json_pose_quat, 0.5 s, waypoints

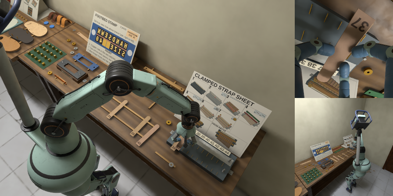R 351 -433 902, 0 2 -100, 0 100 2, 29, tips 0 -25 133, 18 12 132, -18 12 132. Base. Camera -191 -637 1954, 48 39 -79, 63 -77 0
{"arm": {"position": [0.351, -0.433, 0.902], "rotation": [0.001, -0.002, -1.000, -0.009], "gripper": 0.029, "thumb": [0.000, -0.025, 0.133], "index": [0.018, 0.012, 0.132], "middle": [-0.018, 0.012, 0.132]}, "base": [0.000, 0.000, 0.000]}

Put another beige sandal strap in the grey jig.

{"arm": {"position": [0.352, -0.434, 0.890], "rotation": [-0.001, -0.003, -1.000, -0.004], "gripper": 0.015, "thumb": [0.000, -0.022, 0.131], "index": [0.016, 0.010, 0.131], "middle": [-0.017, 0.010, 0.131]}, "base": [0.000, 0.000, -0.001]}
